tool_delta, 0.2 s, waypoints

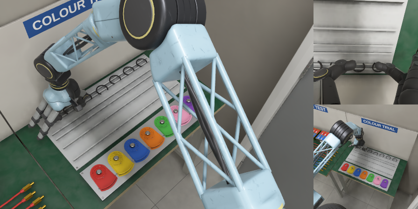R -273 917 597, -4 100 1, -74 -2 -67, 48, tips 0 -36 158, 30 124 157, 0 34 160, -30 123 159. Camera 951, 5 81 58, 100 -6 0

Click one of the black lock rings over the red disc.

R475535510500499501501t500501500i500501500m500500500r500502498
